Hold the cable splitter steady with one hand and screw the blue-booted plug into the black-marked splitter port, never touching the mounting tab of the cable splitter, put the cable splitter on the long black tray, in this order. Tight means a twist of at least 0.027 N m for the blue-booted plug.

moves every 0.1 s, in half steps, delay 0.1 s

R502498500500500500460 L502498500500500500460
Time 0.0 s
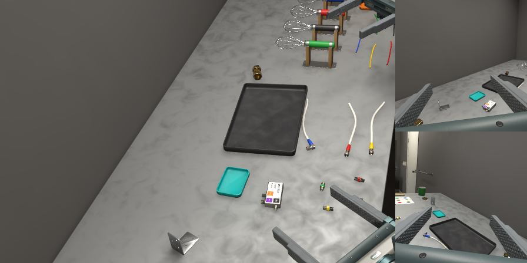C540 R576694578411507455454497589128e698740582 L520685403444507583583495556128e618738338

R499504494506498499460 L502500502502500498460
R493510487511496496460 L503504505502498491460
R487522476522492489460 L504510511505498485460
R478530466531488483462 L506516517508498478460
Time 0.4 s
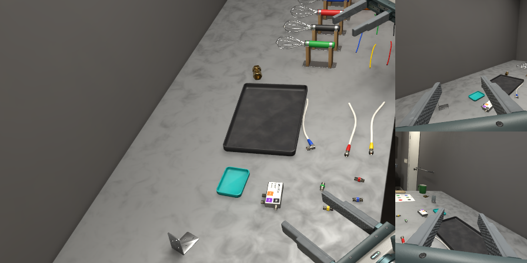C540 R575695577412510454453494588059e698739583 L520685404444508583582492556073e619738338

R472538457537484480500 L507520521509496474482
R470540453539482480500 L507524523510496471500
R467544452541480479500 L507526525510494469500
R466542448541478479500 L507526525510494469500
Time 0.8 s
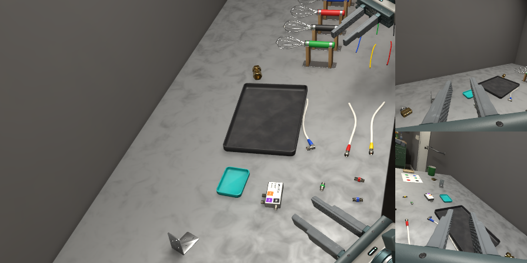C540 R570701570418529450444483581036e693733589 L520689407444512582579477557040e619737337

R466542446539476480500 L508528527510494469500
R466542446539474480500 L506528527510494469500
R464544444537474480500e411464506 L506528527510494469500
R464544444537472482500 L508528529510494471500
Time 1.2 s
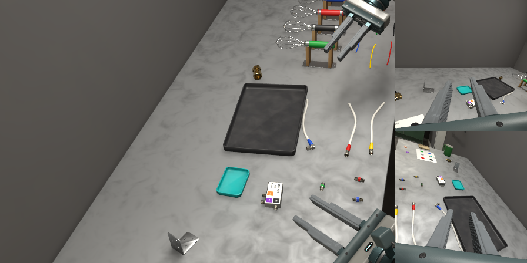C540 R564709561430549448432473568036e682726594 L521694412444517581571460558040e620737336

R463546442535472480500 L508530529510492471500
R463544442535470480500 L508530529510492471500
R466546444532470479500 L508530529510492471500
R466546444532468479500 L508528529510492471500
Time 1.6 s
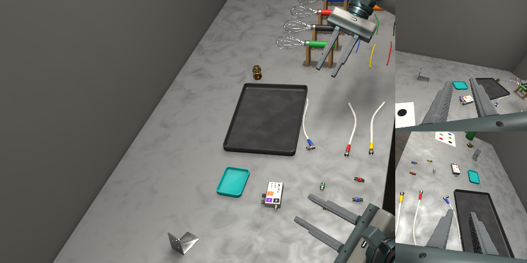C540 R557716552445566449419470550036e667720593 L522699417444522580561446558040e621738337

R466548446530468479500 L508528529510492471500
R466548446528466480500 L508528529508492470500
R466550446528466480500 L508528529508490470500
R466552448526464480500 L508528529508490472500
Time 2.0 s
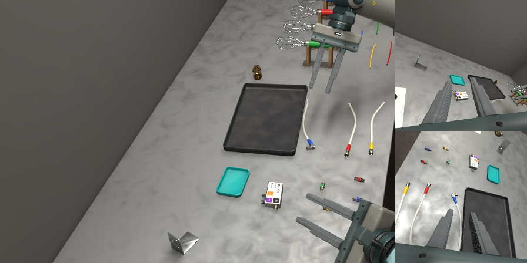C540 R551725543463580453408474528036e651714590 L523704421444527578548433557040e620739339

R469554449526464478500 L508528527510490471500
R471556451524462479500 L507526525510490471500
R472558453522462479500 L507526525510488471500
R474558456522462477500e411468427 L507524525510488471500
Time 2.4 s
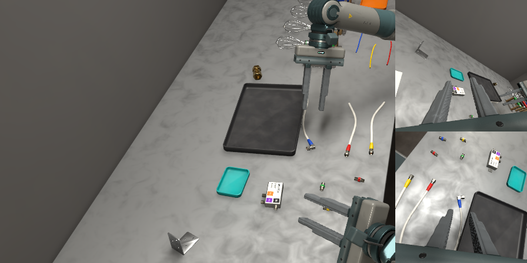C540 R545734534483590459402483504036e635707582 L523709426445532577532423556040e619740341

R478554462518466480500e418464432 L507522523509488474500
R483548469515470483500e431458445 L506518519508490478500
R489538478511476485500e449458460 L507510515505494485500
R493528485508484490500 L506508511504496489500
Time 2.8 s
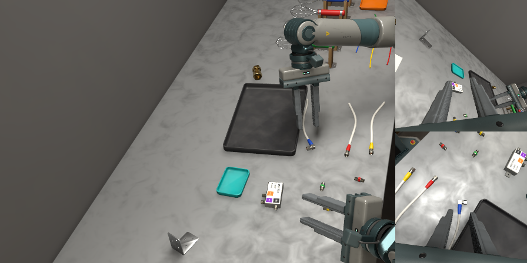C540 R541744528502594467401496484036e622701572 L524713429445536575517417553040e617743344

R496516493505490495500 L506504507503498493500
L503500503501498496500
hold
hold
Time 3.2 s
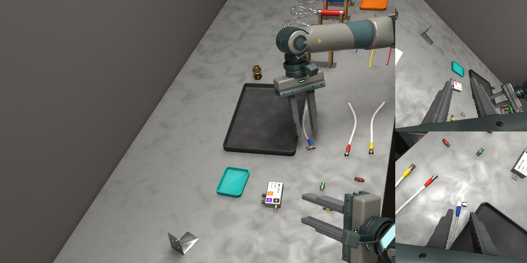C540 R540747526507595470402500478036e617698568 L524714430445538575513416552040e617743346

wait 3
R504498501 L504496501
R504496501 L506496501
hold
hold
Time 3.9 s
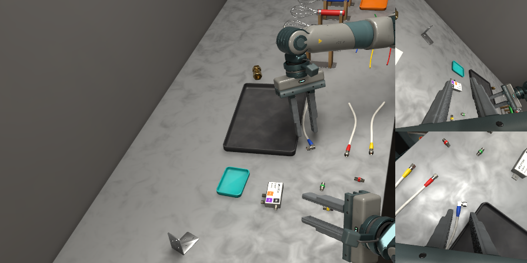C540 R540747526507595470402500478036e617698568 L525714430445538574512416552040e616743346

hold
R504498499500500500484
R506500501
R508504500500498500500
R511508502
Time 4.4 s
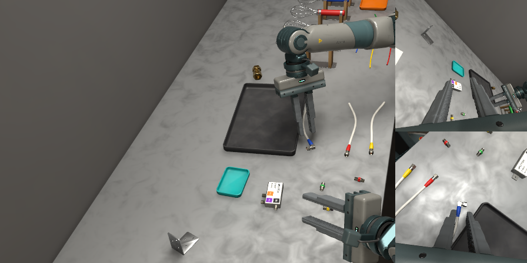C540 R541746526507595470402500478020e617698568 L525714430445538574512416552040e617743345

R511510502500498500500
R513510503500498500500
R511510502
R506510501
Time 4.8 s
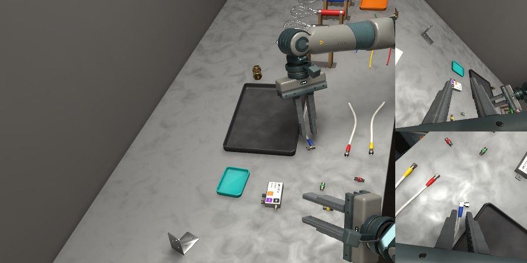C540 R542748527507595470403500477020e618699569 L525714430445538574512416552040e617743345

R504512499
R502512500
R504512499
R502512502
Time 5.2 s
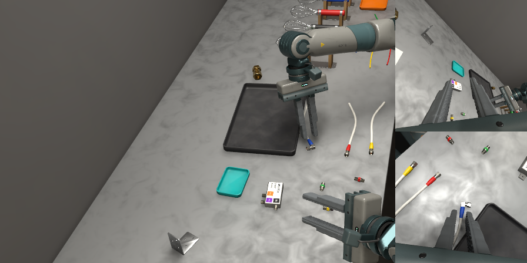C540 R542750527507595470403500476020e619700569 L525714430445538574512416552040e617743345

R502512502
R502512502
R502512500
R502512500
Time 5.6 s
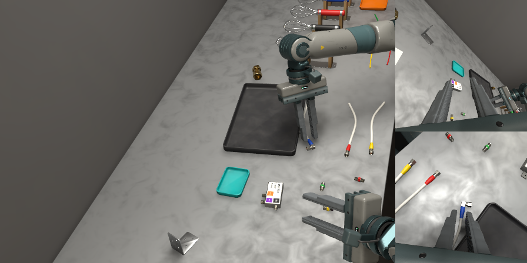C540 R542753527508595470403500476020e619701568 L525714430445538574512416552040e617743345

R502510502
R504508501
R504508501
R504508501
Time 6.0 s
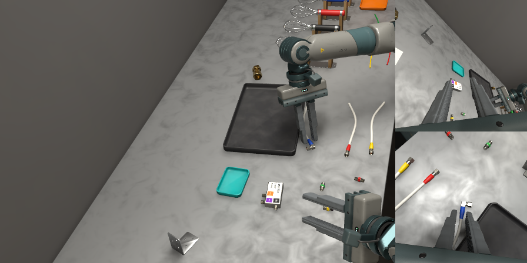C540 R542755527507595470403500476020e619702568 L525714430445538574512416552040e617743345

R502498502
hold
hold
hold
hold
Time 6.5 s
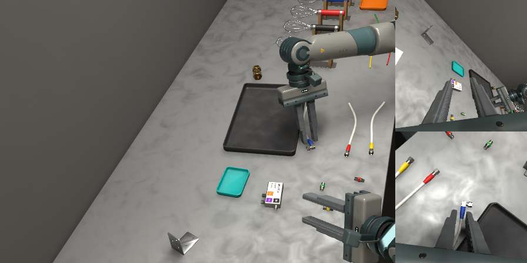C540 R542755527507595470403500476020e619702568 L525714430445538574512416552040e617743346

hold
hold
R500496500500500500480
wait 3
R502496502
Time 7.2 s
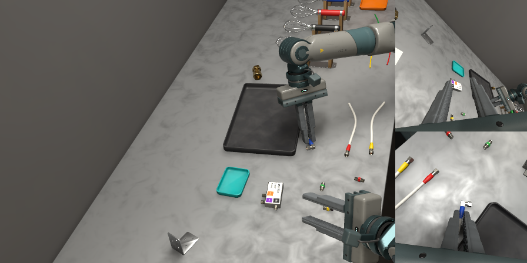C540 R542755527508595470403500476009e619701568 L525714430445538574512416552040e617743345

R502484502
R502468500
R501444496500502500500
R499424488498506500500
R495404468496518501500e486452511
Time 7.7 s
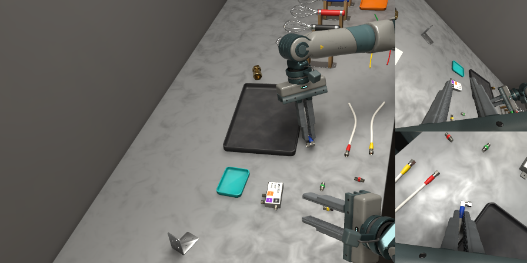C540 R542751526507595470403500477009e619700568 L525714430445538574512416552040e617743345

R490390445492528502500e483450508
R486388425488538501500
R483394412485542499500
R480404404483546497500
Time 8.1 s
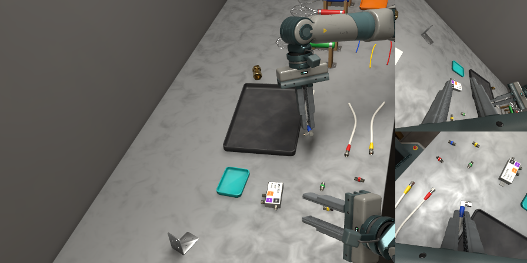C540 R540735519502594467401499490009e616692570 L525714430445538574512416552040e617743345

R477414401483546497500
R476426399481546498500
R474436395481544498500
R473448393481544496500e477508450
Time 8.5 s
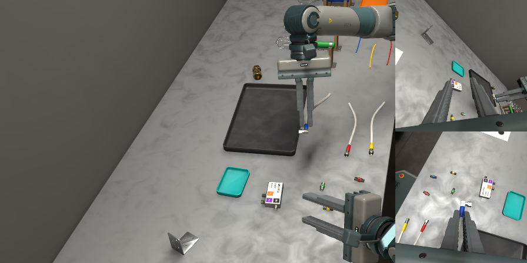C540 R536720503494591459401501516009e612689565 L525714430445538574512416552040e616743345

R475458391479544496500e476516444
R476468388478544494500
R478478386476544495500
R480486386476542495500
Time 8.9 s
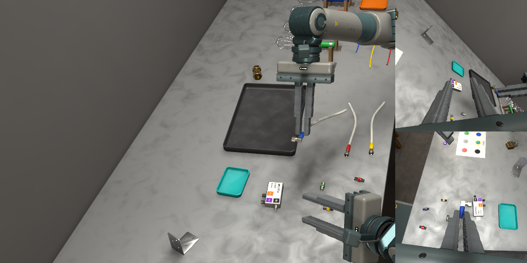C540 R531713485485586451408506540009e608691557 L525714430445538574512416552040e617743346

R482494385476542493500
R484502385474540493500
R488510384474540491500
R492518383472540492500e501560428
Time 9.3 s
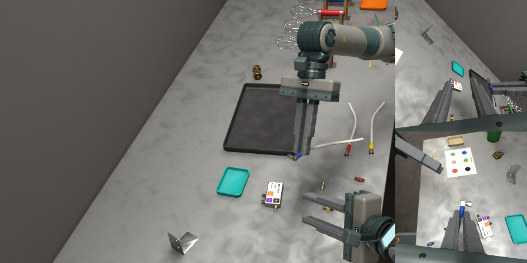C540 R528712466476580445421517559009e606696547 L525714430445538574512416552040e617743346

R496522384472538492500e507564425
R501524398474534493500
R503524416478528492500
R506522440485520495500
